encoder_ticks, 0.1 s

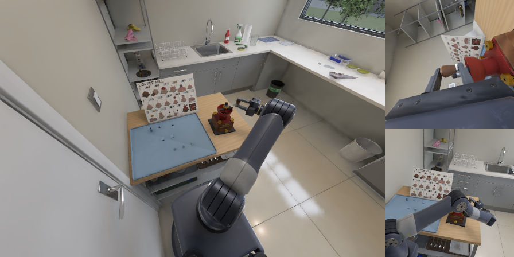R joints 62 73 49 87 98 -31, 527 -405 214, 80 60 2, 0 3 -100, 42. Torso joints 546. Base. Camera 12 122 748, 60 -24 -76, -38 -93 0
2752,2883,2602,3032,3162,1699,42,546,0,0,2048

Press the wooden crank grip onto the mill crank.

2748,2894,2576,3027,3174,1713,42,546,0,0,2048
